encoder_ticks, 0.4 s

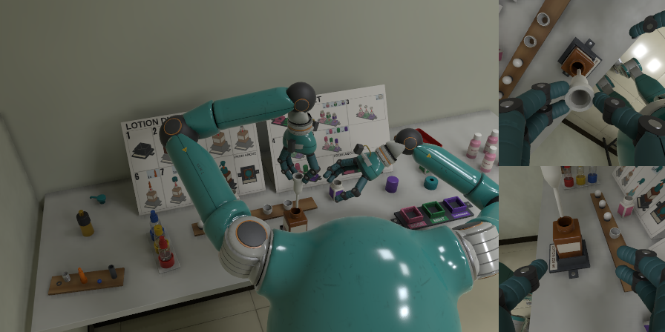R joints 70 54 -29 116 -74 68 -124, 423 -8 170, -12 82 -56, 99 16 1, 73, tips 0 -46 145, 12 45 147, -12 44 147. L joints 123 63 -60 119 118 -101 141, 369 100 261, 0 -2 -100, -62 -78 2, 23, tips 0 20 146, 12 -21 147, -12 -20 147. Torso joints 404. Base. Camera -577 200 1058, 78 2 -63, 1 -100 -3
2843,2660,1716,3367,1209,2822,634,73,0,-46,145,12,45,147,-12,44,147,3453,2761,1367,3403,3388,899,3655,23,0,20,146,12,-21,147,-12,-20,147,404,0,0,2048

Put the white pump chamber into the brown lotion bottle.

2843,2660,1716,3367,1209,2822,633,74,0,-46,145,12,45,147,-12,45,147,3392,2779,1356,3435,3344,943,3638,9,0,11,142,12,-13,144,-12,-13,145,404,0,0,2048
